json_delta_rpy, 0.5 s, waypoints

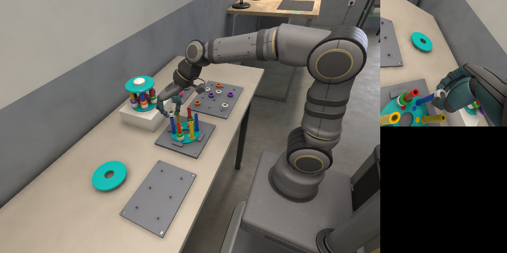R 478 24 116, 0 0 -100, 85 52 0, 17, tips 13 23 104, 18 51 105, 3 55 105. Base. Camera 163 454 545, 36 -63 -68, -90 -44 -7

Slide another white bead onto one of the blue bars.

{"arm": {"position": {"x": -0.6, "y": 3.5, "z": -6.7}, "grip": 0.03, "thumb": {"thumb_x": 0.0, "thumb_y": 4.2, "thumb_z": -1.0}, "index": {"index_x": -0.3, "index_y": -1.3, "index_z": -1.1}, "middle": {"middle_x": 0.4, "middle_y": -2.7, "middle_z": -0.9}}, "base": {"forward": 0.1, "left": 0.0, "turn_left": 0.0}}
